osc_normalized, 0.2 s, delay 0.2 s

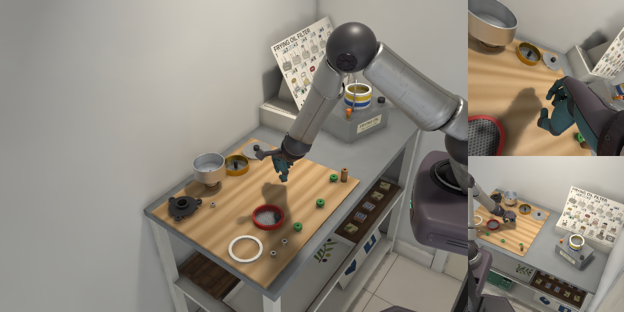R 549 -94 942, 0 0 -100, 63 -78 0, 10, tips 18 29 107, 18 65 108, 6 44 74, -10 40 66, -22 39 59. Base. Camera 198 854 1769, 39 -71 -59, -90 -42 -8

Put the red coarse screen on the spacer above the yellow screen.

[0.045, 0.179, -0.072, 0.000, 0.000, 0.000, 0.80, 0.000, 0.000, 0.000, 0.000, 0.000, 0.000, 0.000, 0.000, 0.000, 0.000, 0.000, 0.000, 0.000, 0.000, 0.000, 0.000, 0.000, 0.000]
